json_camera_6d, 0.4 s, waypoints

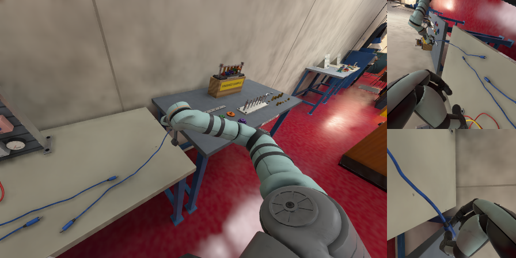R -96 -5 587, 18 33 93, -87 -38 31, 3, tips 14 27 90, 16 48 92, 5 38 54. L -511 192 147, -51 36 78, -68 40 -62, 13, tips 15 -22 91, 14 -57 92, 6 -37 62. Base. Head -38 31. Camera 532, 11 -77 -63
{"right": {"position": [-0.096, -0.005, 0.587], "rotation": [-0.451, 0.865, -0.221, -0.874, -0.377, 0.307], "gripper": 0.003, "thumb": [0.014, 0.027, 0.090], "index": [0.016, 0.048, 0.092], "middle": [0.005, 0.038, 0.054]}, "left": {"position": [-0.511, 0.192, 0.147], "rotation": [0.532, 0.846, -0.039, -0.677, 0.397, -0.620], "gripper": 0.013, "thumb": [0.015, -0.022, 0.091], "index": [0.014, -0.057, 0.092], "middle": [0.006, -0.037, 0.062]}, "base": [0.000, 0.000, 0.000], "head": [-0.657, 0.541]}

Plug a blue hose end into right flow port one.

{"right": {"position": [-0.096, -0.005, 0.588], "rotation": [-0.448, 0.867, -0.217, -0.876, -0.377, 0.300], "gripper": 0.000, "thumb": [0.015, 0.030, 0.089], "index": [0.016, 0.045, 0.090], "middle": [0.005, 0.037, 0.053]}, "left": {"position": [-0.513, 0.193, 0.147], "rotation": [0.531, 0.846, -0.042, -0.680, 0.396, -0.616], "gripper": 0.012, "thumb": [0.015, -0.022, 0.091], "index": [0.014, -0.057, 0.092], "middle": [0.006, -0.037, 0.061]}, "base": [-0.022, -0.017, 0.000], "head": [-0.656, 0.541]}
